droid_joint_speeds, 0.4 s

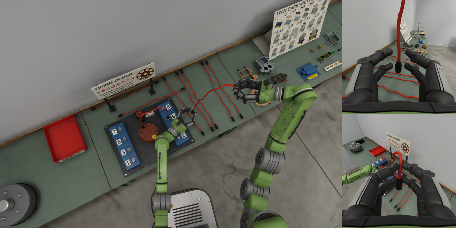R joints 31 52 62 21 125 -137 94, 637 -262 524, 45 79 -41, 87 -50 0, 3, tips 18 -5 147, 18 13 148, -18 12 147, -18 -12 147. L joints -12 0 49 55 88 -53 33, 673 -101 217, 57 -82 -3, -82 -57 -3, 25, tips 18 20 147, 18 -21 146, -18 -21 146, -18 21 146. Torso joints 633. Base. Camera 314 133 1354, 31 -9 -95, -21 -98 3

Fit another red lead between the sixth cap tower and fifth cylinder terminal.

[0.00, 0.00, 0.01, 0.00, 0.00, 0.00, 0.00, 1.00, 0.000, 0.000, 0.000, 0.000, 0.000, 0.000, 0.000, 0.000, 0.000, 0.000, 0.000, 0.000, -0.03, 0.08, -0.03, -0.06, -0.04, 0.04, -0.02, 0.90, 0.000, -0.015, 0.000, 0.000, 0.008, 0.000, 0.000, 0.008, 0.000, 0.000, -0.010, 0.000, 0.000, 0.000, 0.000, 0.000]
